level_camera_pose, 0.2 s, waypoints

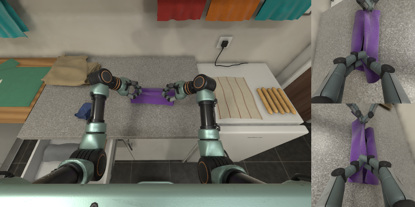R 52 589 452, -61 71 35, 4 -41 91, 0, tips 0 -6 146, 12 -1 145, -12 9 147. L -94 591 469, 54 78 33, -5 42 -91, 0, tips 0 6 146, 12 -1 145, -12 -8 147. Base. Head 0 56. Camera 829, 0 83 55, 100 0 0
R513647363439571535504459591000t500500500i500500500m500500500 L477648367554578533495542409000t500500500i500500500m500500500 B500500500 E500500

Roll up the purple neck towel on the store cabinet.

R513647362439571535504459591000t500518491i500491496m500485494 L476647366554578533495542409000t500484491i500508496m500514494 B501500500
